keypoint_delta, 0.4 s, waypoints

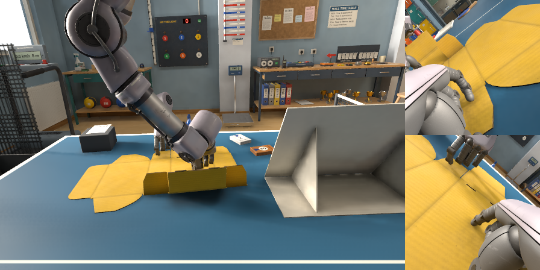R -29 389 680, -1 100 1, -10 -1 99, 73, tips 15 -14 122, 26 105 124, 5 43 74, -11 40 66, -27 38 59. L -180 399 876, 1 99 -12, -10 12 99, 29, tips 15 -15 109, 23 -75 110, 5 -43 74, -11 -40 66, -27 -38 59. Base. Camera 401, -1 35 94, 100 4 0

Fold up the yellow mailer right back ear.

R499509499500499513503501484t500505502i500498501m500500499r500500499l500499500 L501462492502499475499499503t500496500i500500500m500500499r500500500l500500500 B500500500
